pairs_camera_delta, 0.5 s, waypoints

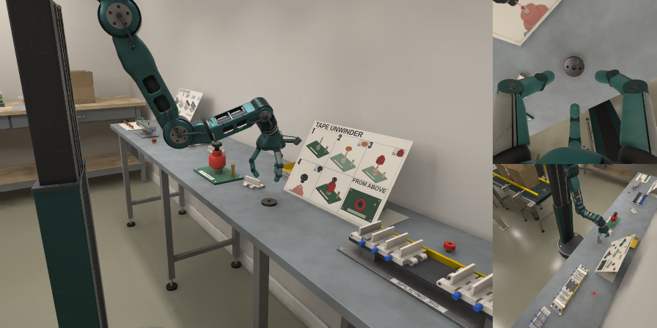R 82 34 1244, -1 95 30, -56 24 -79, 73, tips 0 -45 152, 39 23 153, -39 22 152. Base. Camera 517, 0 -95 -30

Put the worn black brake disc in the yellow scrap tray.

position x=+0 y=+63 z=+21 rotation rx=+0.0 ry=+0.5 rz=-0.3 grip=+1 thumb thumb_x=+0 thumb_y=+0 thumb_z=+0 index index_x=-1 index_y=-1 index_z=+0 middle middle_x=+1 middle_y=-1 middle_z=+0 | base forward=+0 left=+0 turn_left=+0.0
